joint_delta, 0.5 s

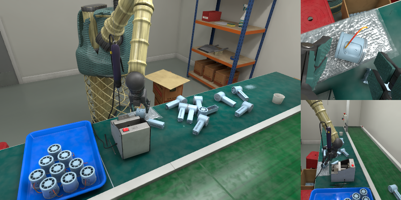R joints 140 20 -52 110 -144 62 0, 440 -619 94, -6 46 -89, 99 13 0, 66. Torso joints 527. Camera 721 -1447 672, -22 82 -52, 96 28 2

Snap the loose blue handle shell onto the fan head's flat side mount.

R493494496499509508492500
